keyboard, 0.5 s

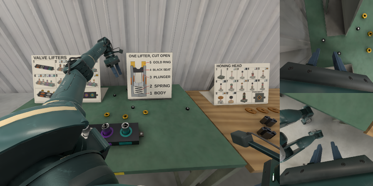R 248 319 38, 0 100 1, 78 0 62, 30. L -154 253 638, 34 93 -12, -29 -1 -96, 42. Base. Head 42 33. Camera 384, 0 54 84, 100 0 0

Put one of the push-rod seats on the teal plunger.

L> d52 f70 s2 i1 e1 j4
